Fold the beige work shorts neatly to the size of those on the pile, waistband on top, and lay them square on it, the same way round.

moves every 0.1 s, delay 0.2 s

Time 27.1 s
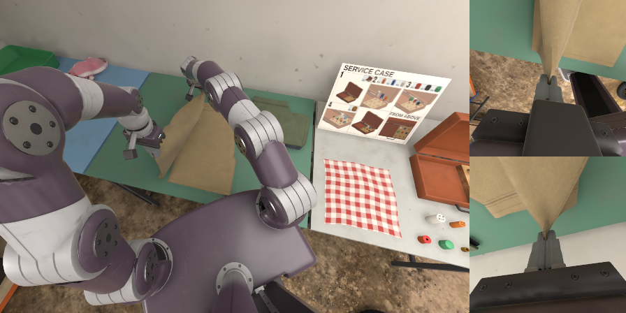C563 R462663423501588547403490520005e495583340 L437634319495600495598504480004e445531269

R507503498501500504500 L525502494497500502500
R507503497501500505500 L526505494497500502500
R508505497500500506500 L526509493497499502500
R509506497500500505500 L526513493497499502500
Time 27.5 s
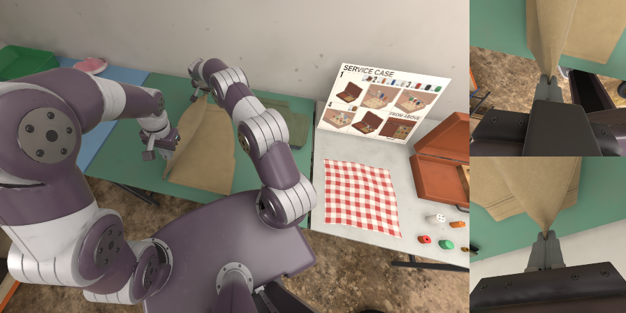C563 R465664422495588547403484520004e498580340 L448634317491599491598507480004e450532270

R508506497501499505500 L526516493497500502500
R508508496501499505500 L525517493497500502500
R508507497500500505500 L523517493497500501500
R507507496500500505500 L522518494498500501500
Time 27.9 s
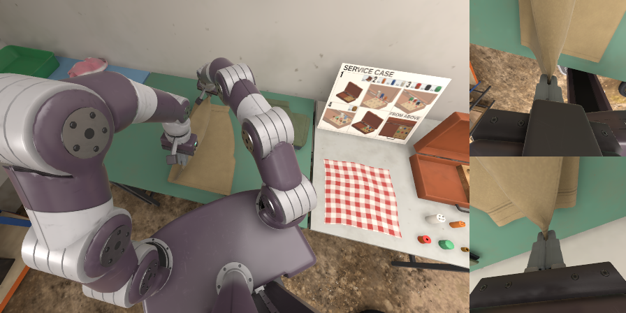C563 R469668421487587548405476519004e502579341 L460641315487598486597510480004e457535276

R507507497501500505500 L521519494499499501500
R507507497501500504500 L520520493500499501500
R506507496500499504500 L519522494500500501500
R505507497500499504500 L517522494
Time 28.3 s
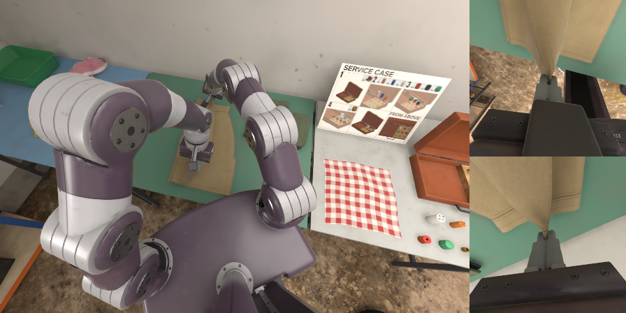C563 R472672420481585548407468519004e505579341 L470651312484597483597512480004e464540281

R505507498500500504500 L515522494500500500500
R505507497500500504500 L514522495500500501500
R504506497501500503500 L512522496500500501500
R504506498501500502500 L509521496500500501500
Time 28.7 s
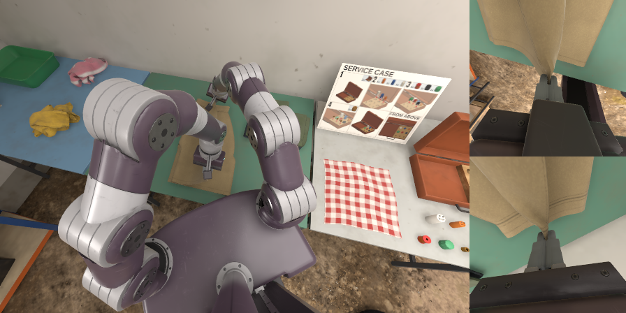C563 R475676419476584548409463519004e508581342 L478661310482597483597514480004e471547286

R504505498501500502500 L508520496
R503505497501500502500 L507519496501500501500
R502505497500500502500 L506518497
R502504498500500502500 L505517497
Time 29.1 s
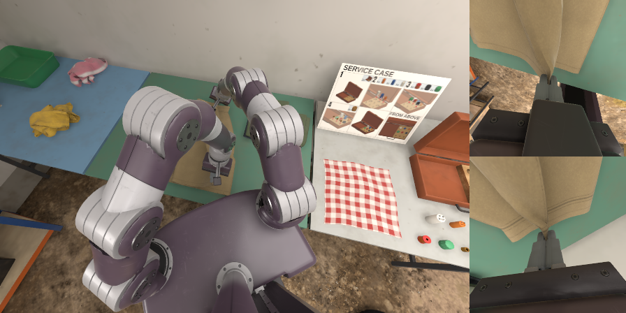C563 R477678419474583549410460519004e510584340 L481670309481597482597515480004e477554289

R502504498501500502500 L504515498500500501500
R502503498 L503513498
R501501499500500501500 L501507498
hold
